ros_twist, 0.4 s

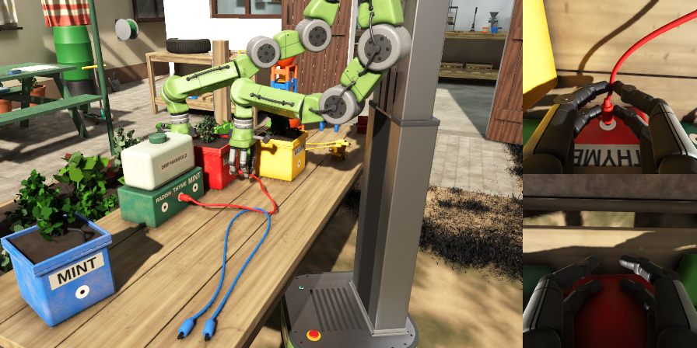R 554 -107 42, -9 5 -100, -46 -89 0, 26, tips 18 -21 147, 18 21 146, -18 21 147, -18 -21 146. L 369 -16 50, 3 -2 -100, 47 88 0, 2, tips 19 10 147, 18 -8 147, -18 -17 146, -18 10 146. Base. Camera 398 1189 542, -7 -92 -38, -100 7 -1

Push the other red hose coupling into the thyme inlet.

right_twist: {linear: {x: -0.021, y: 0.007, z: -0.010}, angular: {x: 0.00, y: 0.00, z: 0.03}}
right_gripper: {position: 0.026}
right_thumb: {thumb_x: 0.000, thumb_y: 0.000, thumb_z: 0.000}
right_index: {index_x: 0.000, index_y: 0.000, index_z: 0.000}
right_middle: {middle_x: 0.000, middle_y: 0.000, middle_z: 0.000}
right_ring: {ring_x: 0.000, ring_y: -0.003, ring_z: 0.000}
left_twist: {linear: {x: 0.028, y: -0.013, z: 0.008}, angular: {x: 0.00, y: 0.00, z: -0.02}}
left_gripper: {position: 0.000}
left_thumb: {thumb_x: 0.000, thumb_y: -0.016, thumb_z: -0.025}
left_index: {index_x: 0.000, index_y: 0.015, index_z: -0.039}
left_middle: {middle_x: 0.000, middle_y: 0.019, middle_z: -0.035}
left_ring: {ring_x: 0.000, ring_y: -0.017, ring_z: -0.037}
cmd_vel: {linear: {x: 0.000, y: 0.000}, angular: {z: 0.000}}
